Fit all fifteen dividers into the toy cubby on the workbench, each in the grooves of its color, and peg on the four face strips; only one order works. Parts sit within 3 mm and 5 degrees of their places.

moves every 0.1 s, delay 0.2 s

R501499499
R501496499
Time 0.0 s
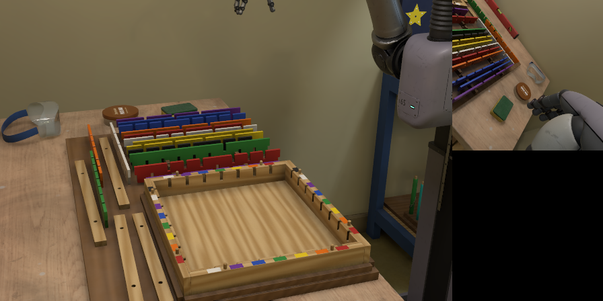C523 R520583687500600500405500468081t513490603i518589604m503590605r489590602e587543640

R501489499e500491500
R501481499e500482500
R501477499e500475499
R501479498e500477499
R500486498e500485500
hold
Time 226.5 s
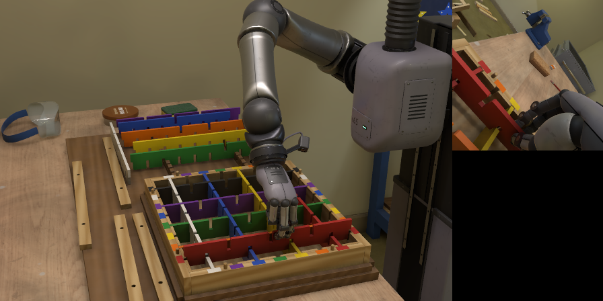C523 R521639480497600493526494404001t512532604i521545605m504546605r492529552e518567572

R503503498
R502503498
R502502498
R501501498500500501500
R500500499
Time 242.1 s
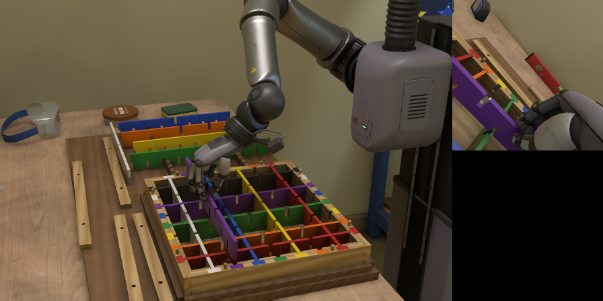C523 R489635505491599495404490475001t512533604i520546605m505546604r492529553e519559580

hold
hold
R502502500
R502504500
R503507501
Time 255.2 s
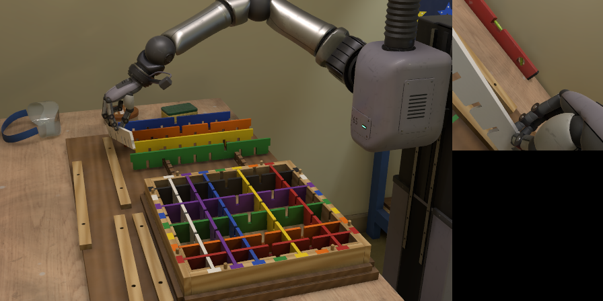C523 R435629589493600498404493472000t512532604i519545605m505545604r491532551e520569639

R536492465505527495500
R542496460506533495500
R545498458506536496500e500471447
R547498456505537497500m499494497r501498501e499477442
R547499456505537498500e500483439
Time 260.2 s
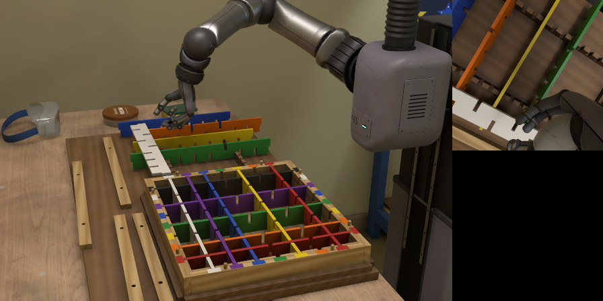C523 R461626588416553496553585501018t512524605i520555606m505555605r492534556e524574648

R500527505500482505500
R500528502500490503500
R500519500
hold
hold
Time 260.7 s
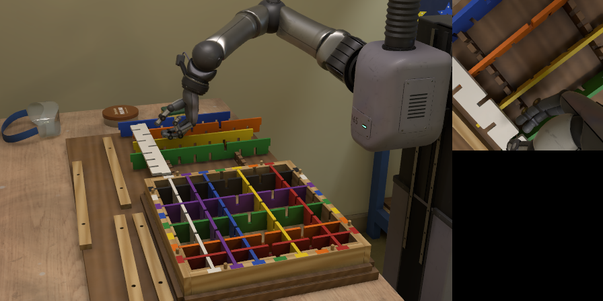C523 R460636590416547474545588514018t512524605i520555606m505555605r492534556e528581655

hold
R501500499
hold
R500502499
R498506499
R497510498
R496512498
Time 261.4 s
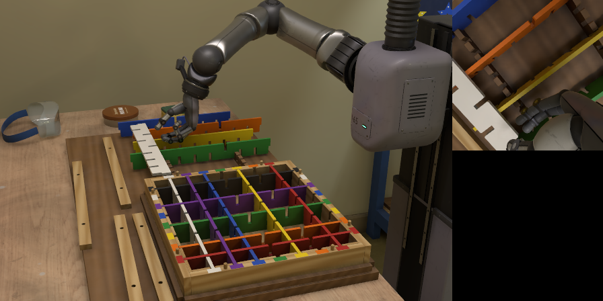C523 R460637590416547474545588514018t512524605i520555606m505555605r492534556e528581654

R495513497
R494512497
R493509497
R492505497e494503495
R492502496
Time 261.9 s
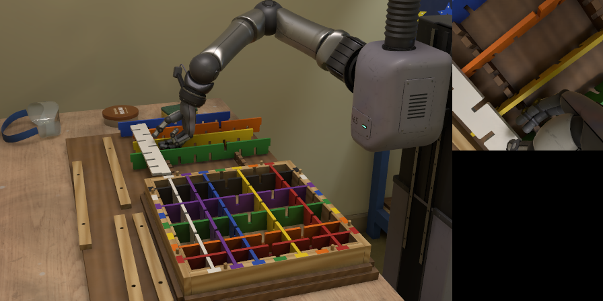C523 R458642590416547474545588514018t512524605i520555606m505555605r492534556e525581652

R491500496
R493500496
hold
hold
hold
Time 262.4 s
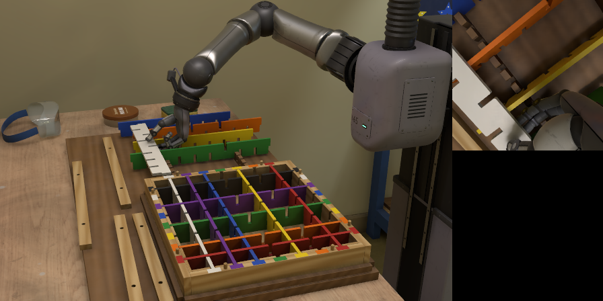C523 R454643588416547474545588514018t512524605i520555606m505554605r492534556e523582650

hold
hold
R500500500
hold
hold
R500500500m501501501
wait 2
Rt500506500i500493500m500495500
Rm500494500
Rt500506500i500493500m499494500
Rt500504499i500492499m500494499
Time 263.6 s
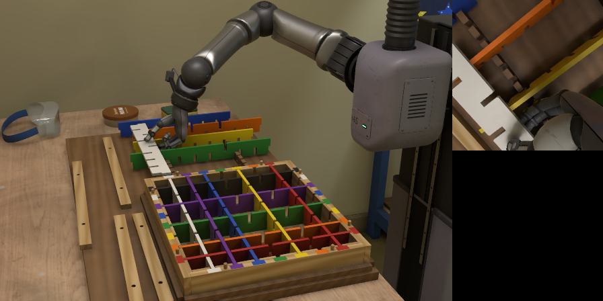C523 R454643589416547474545588514013t512526605i520552606m506552606r492534556e523582650

Rt500501499m500494499
Rt500502499i499497499
Rt501508498i498497499m500499499r500500499
Rt501514496i498497498m499499498r500500497
Rt502516495i499495498m499497498
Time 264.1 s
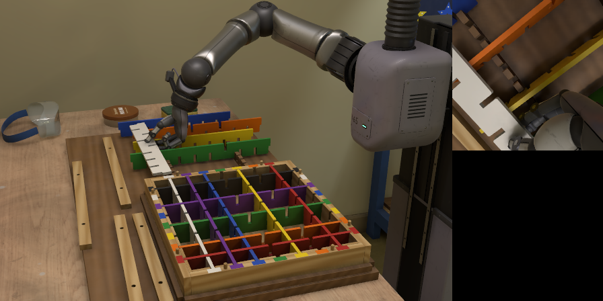C523 R454643589416547474545588514005t512527605i520545606m506545605r492534556e523582650

Rt502514496
Rt502512496m500495498r500500498
Ri498493497r500500498
Rt501512496r500500498
hold
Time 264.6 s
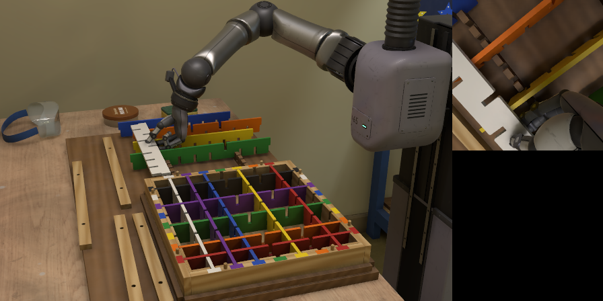C523 R454643589416547474545588514003t513530605i521546606m505546605r492534552e523582650

Ri499494498r500500498
hold
R501498499
R501493499r500501498
R501487499
R501483500
